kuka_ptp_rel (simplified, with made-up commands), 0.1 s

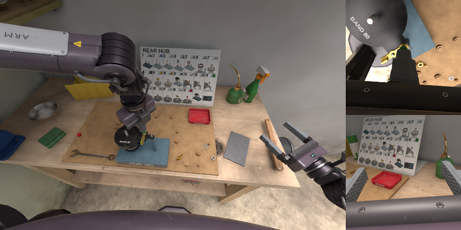R joints 38 107 -100 124 53 23 -109, 414 -334 214, 86 51 0, 51 -86 0, 110. L joints 128 37 -118 122 -71 23 44, 399 135 206, 0 0 -100, 78 -62 0, 0. Torso joints 797. Base. Camera 130 4 623, 63 5 -78, 8 -100 0

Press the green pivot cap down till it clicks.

L: PTP_REL {A1 -0.24, A2 -0.05, A3 -0.09, A4 -0.02, A5 0.13, A6 -0.27, A7 0.03}
